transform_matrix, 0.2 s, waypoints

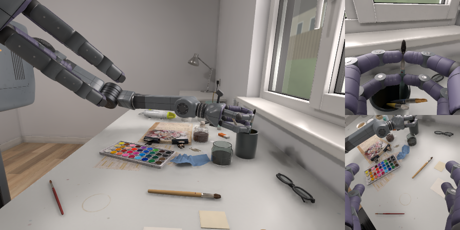R 544 -300 1063, 47 66 -59, 67 -70 -25, 151, tips 22 -87 176, 22 87 176, -22 87 176, -22 -87 176. L 977 44 885, 93 -34 -12, -34 -94 -3, 1, tips 22 10 155, 22 -10 156, -22 -11 155, -22 11 156. Camera 712 -633 1064, -4 97 -23, 100 5 1
right matrix: 0.579 0.669 0.466 0.544 0.275 -0.699 0.661 -0.300 0.767 -0.254 -0.589 1.063; gripper: 0.151; thumb: 0.022 -0.087 0.176; index: 0.022 0.087 0.176; middle: -0.022 0.087 0.176; ring: -0.022 -0.087 0.176
left matrix: 0.104 -0.343 0.933 0.977 -0.065 -0.939 -0.338 0.044 0.992 -0.025 -0.120 0.885; gripper: 0.001; thumb: 0.022 0.010 0.155; index: 0.022 -0.010 0.156; middle: -0.022 -0.011 0.155; ring: -0.022 0.011 0.156

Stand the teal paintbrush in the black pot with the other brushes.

right matrix: 0.579 0.669 0.466 0.544 0.276 -0.698 0.661 -0.300 0.768 -0.254 -0.589 1.064
left gripper: 0.003; thumb: 0.022 0.012 0.155; index: 0.022 -0.012 0.155; middle: -0.022 -0.012 0.155; ring: -0.022 0.013 0.156
